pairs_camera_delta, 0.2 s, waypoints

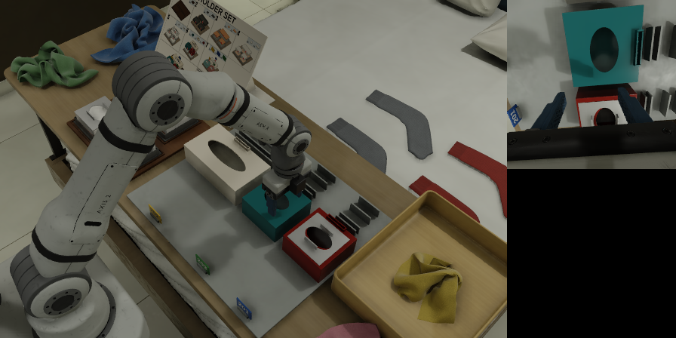R 75 76 1247, 0 65 76, 75 -51 43, 74. Camera 1145, 0 -65 -76

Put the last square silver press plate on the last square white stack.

position x=+47 y=+25 z=-24 rotation rx=-0.2 ry=+0.2 rz=-0.1
